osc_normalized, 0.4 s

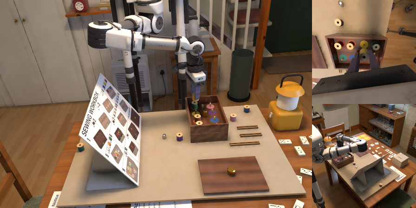R 541 176 177, 0 0 -100, -97 -25 0, 26. Base. Camera 1497 55 789, -83 -5 -56, 1 100 -9

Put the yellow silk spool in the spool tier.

[-0.001, 0.001, -0.160, 0.000, 0.000, 0.000, 0.61, 0.000, 0.000, 0.000]
